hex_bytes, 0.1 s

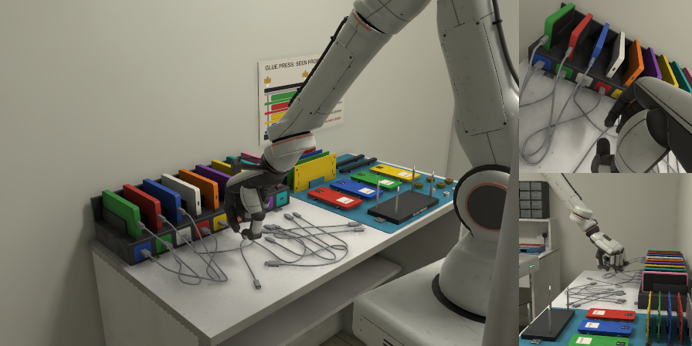R -50 517 1016, -9 99 -9, -51 3 86, 10, tips 24 44 155, 25 90 157, 9 61 105, -14 57 94, -30 56 84. Base. Camera 572, -1 34 94, 100 2 0

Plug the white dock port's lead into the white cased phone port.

8287B580F81681472FEC1800800800800800800800800800800800800800800800800800800
